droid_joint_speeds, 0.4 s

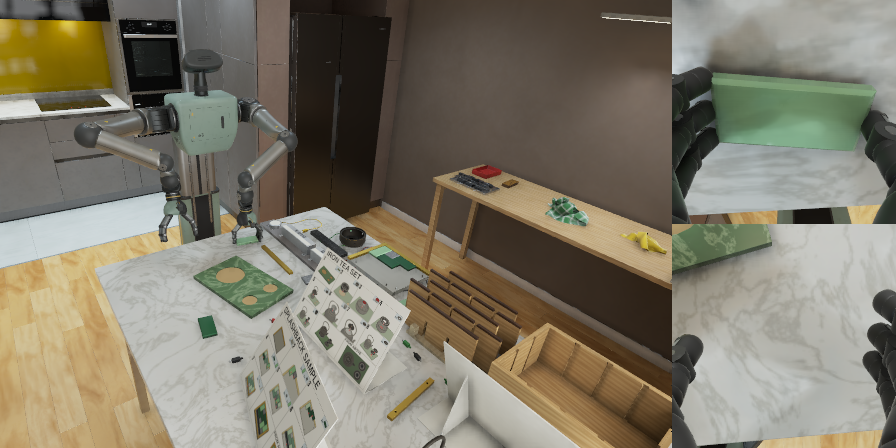R joints 101 64 -122 127 -60 -33 -123, 486 -319 154, 42 -8 -90, -1 -100 9, 114, tips 0 -67 145, 23 65 146, 0 65 147, -23 65 146. L joints 80 8 -114 88 -65 -9 -112, 455 7 21, 0 2 -100, -22 -97 -2, 98, tips 0 62 145, 23 -53 146, 0 -53 147, -23 -53 147. Torso joints 892. Base. Camera 2059 -820 1080, -67 57 -47, 62 78 7

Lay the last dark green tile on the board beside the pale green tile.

[0.00, 0.00, 0.00, 0.01, -0.01, 0.00, 0.01, 0.10, 0.000, 0.000, 0.000, 0.000, 0.000, 0.000, 0.000, 0.000, 0.000, 0.000, 0.000, 0.000, 0.27, 0.29, 0.15, 0.56, -0.13, -0.08, 0.22, 0.34, 0.000, 0.000, 0.000, 0.000, 0.000, 0.000, 0.000, 0.000, 0.000, 0.000, 0.000, 0.000, 0.000, 0.000, 0.000, 0.000]
